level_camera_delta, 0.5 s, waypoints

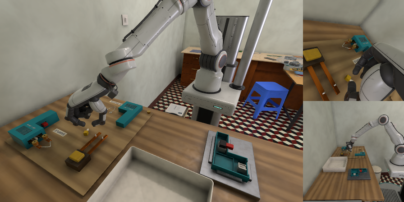R -246 377 438, -7 100 4, -99 -6 -9, 9, tips 25 45 155, 25 89 157, 9 62 105, -14 57 94, -30 56 85. Base. Camera 433, 0 51 86, 100 0 0

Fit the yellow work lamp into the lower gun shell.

R474510518506507493499t500501500i500500500m500500500r500500500l500499499 B500500500
